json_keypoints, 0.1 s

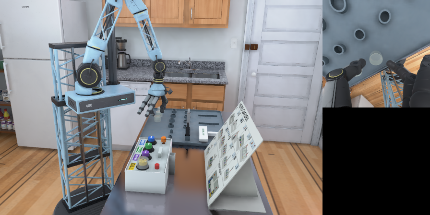R 238 347 983, 1 -4 -100, 22 -97 4, 58, tips 0 -41 176, 30 123 158, 0 39 178, -30 124 157. Camera 1557 -573 1538, -77 55 -31, 58 81 1
{"arm": {"points": [236.3, 351.3, 1102.8, 229.1, 384.9, 981.5, 246.1, 309.3, 984.3], "thumb": [0.0, -41.4, 175.6], "index": [30.3, 123.4, 158.2], "middle": [0.0, 39.5, 177.7], "ring": [-30.3, 124.3, 157.2]}}

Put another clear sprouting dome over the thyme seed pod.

{"arm": {"points": [237.3, 350.4, 1091.5, 229.7, 382.4, 970.2, 246.4, 310.0, 972.9], "thumb": [0.0, -38.8, 175.6], "index": [30.3, 124.7, 157.0], "middle": [0.0, 36.0, 177.7], "ring": [-30.3, 123.7, 158.0]}}
